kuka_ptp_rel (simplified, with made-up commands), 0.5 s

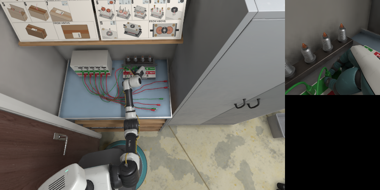R joints 48 7 54 -16 -49 83, 749 -342 961, 64 28 -71, 41 -91 1, 0, tips 18 38 123, 17 57 124, 7 45 63, -10 43 56, -22 42 51. Torso joints 354. Base. Camera 99 -282 2094, 34 -5 -94, -19 -98 -1

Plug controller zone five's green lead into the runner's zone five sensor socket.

PTP_REL {A1 -0.19, A2 0.03, A3 0.94, A4 -0.46, A5 0.20, A6 0.16}
SET_thumb({thumb_x -1.8, thumb_y -22.7, thumb_z 12.0})
SET_index({index_x -4.2, index_y 20.5, index_z 12.6})
